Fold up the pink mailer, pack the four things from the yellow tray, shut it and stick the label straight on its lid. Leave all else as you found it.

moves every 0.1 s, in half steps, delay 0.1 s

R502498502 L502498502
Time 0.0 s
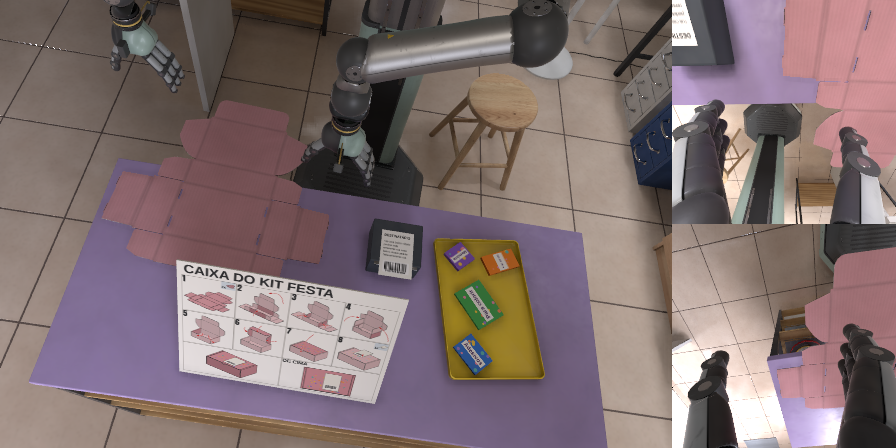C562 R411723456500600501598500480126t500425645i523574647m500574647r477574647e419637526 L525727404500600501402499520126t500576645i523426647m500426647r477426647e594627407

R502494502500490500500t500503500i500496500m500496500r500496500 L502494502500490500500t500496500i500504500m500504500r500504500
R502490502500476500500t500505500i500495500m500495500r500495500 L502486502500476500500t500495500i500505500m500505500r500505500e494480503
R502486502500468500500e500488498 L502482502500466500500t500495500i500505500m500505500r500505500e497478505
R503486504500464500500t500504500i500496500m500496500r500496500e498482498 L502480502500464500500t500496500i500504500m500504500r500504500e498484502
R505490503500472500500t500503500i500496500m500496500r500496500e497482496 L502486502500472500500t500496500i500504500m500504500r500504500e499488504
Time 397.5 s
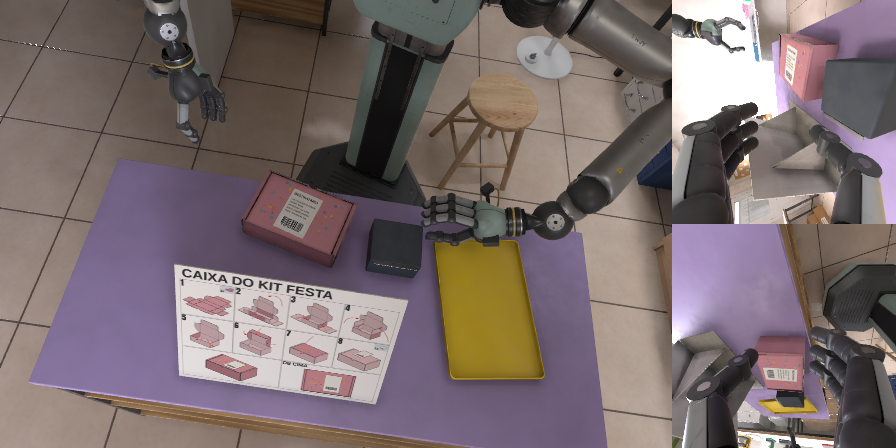C562 R450719418519596478535514593060t500461645i523538647m500538647r477538647e421632505 L575717365406534506533593483060t500539645i523462647m500462646r477462646e687655417

hold
hold
hold
hold
hold
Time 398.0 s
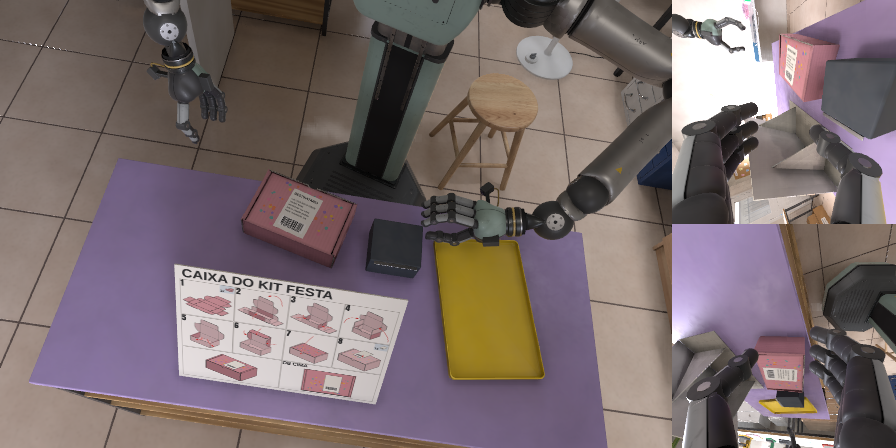C562 R450719418519596478535514593060t500461645i523538647m500538647r477538647e421632505 L575717365406534506533593483060t500539645i523462647m500462646r477462646e687655417

done
